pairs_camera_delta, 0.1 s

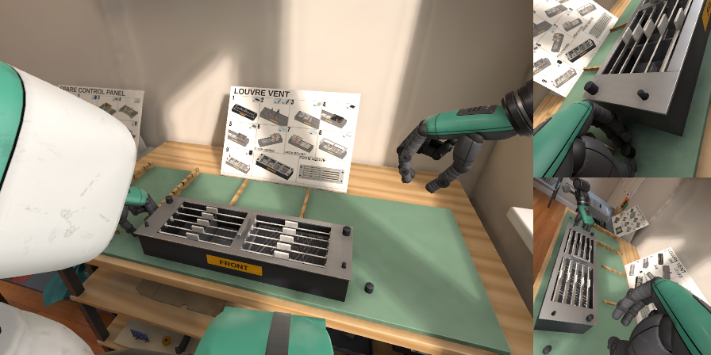R 242 2 441, -12 77 62, -75 -48 45, 20, tips 14 29 125, 24 64 125, 6 64 125, -9 40 66, -21 39 59. L -307 126 698, 5 84 54, -83 34 -44, 20, tips 15 -29 125, 24 -64 126, 7 -65 126, -10 -40 66, -21 -39 59. Base. Camera 499, -1 -85 -52

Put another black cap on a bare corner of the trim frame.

R: rotation rx=-0.1 ry=+0.0 rz=-0.1 grip=+1 thumb thumb_x=+0 thumb_y=-1 thumb_z=+0 index index_x=+0 index_y=+0 index_z=+0 middle middle_x=+0 middle_y=-1 middle_z=+0 ring ring_x=+0 ring_y=+0 ring_z=+0 little little_x=+0 little_y=+0 little_z=+0 | L: position x=+0 y=+0 z=+0 grip=-8 thumb thumb_x=+0 thumb_y=-5 thumb_z=+0 index index_x=+0 index_y=+6 index_z=+0 middle middle_x=+0 middle_y=+5 middle_z=+0 ring ring_x=+0 ring_y=+0 ring_z=+0 little little_x=+0 little_y=+0 little_z=+0 | base forward=+0 left=+0 turn_left=+0.0
